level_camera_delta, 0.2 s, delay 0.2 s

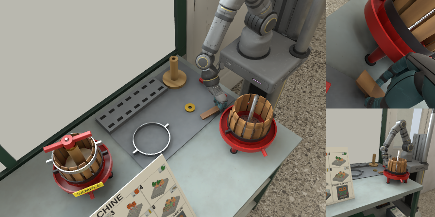R 174 994 734, 0 100 0, 46 0 -89, 12, tips 13 21 104, 13 55 105, 5 37 60. Base. Camera 1024, -5 80 59, 100 6 0

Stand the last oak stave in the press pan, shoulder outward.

R501453500500500500497t500502500i500498499m500500501 B500500500
